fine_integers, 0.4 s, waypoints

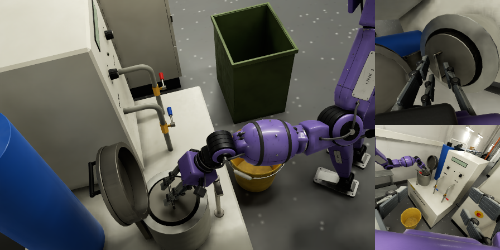R 558 -119 1166, 4 95 -31, 100 -3 5, 128. L 419 801 746, 46 46 -76, -54 -54 -65, 30. Camera 39 1101 1701, 40 -45 -80, -83 -54 -12
55794,-11924,116640,-14479,-14614,-11022,12792,41917,80141,74593,-22808,9426,-3426,2987

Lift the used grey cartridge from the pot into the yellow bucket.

55784,-11911,116636,-14475,-14610,-11020,12796,41849,80126,74431,-22800,9381,-3378,0
